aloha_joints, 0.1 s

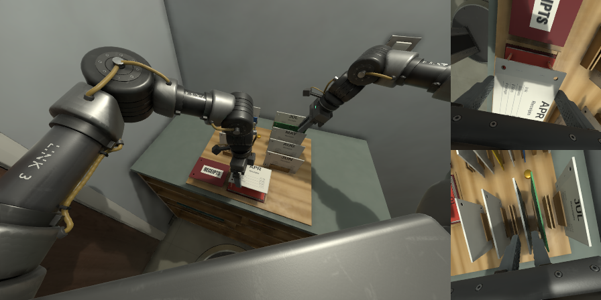R joints 111 60 -117 95 -64 17 67, 542 -427 163, 15 26 -95, 86 -50 0, 20. L joints 102 -17 -111 88 -59 14 -103, 409 -135 100, -7 -11 -99, 86 -50 0, 104. Torso joints 801. Base. Camera 125 -14 611, 62 -11 -78, -18 -98 0
[1.774, -0.297, -1.931, 1.536, -1.024, 0.238, -1.800, 0.95, 1.934, 1.055, -2.039, 1.654, -1.120, 0.294, 1.162, 0.18, 0.801, 0.000, 0.000, 0.000]

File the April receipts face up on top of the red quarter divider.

[1.763, -0.298, -1.940, 1.531, -1.018, 0.230, -1.805, 0.86, 1.926, 1.053, -2.049, 1.651, -1.104, 0.291, 1.161, 0.18, 0.801, 0.000, 0.000, 0.000]
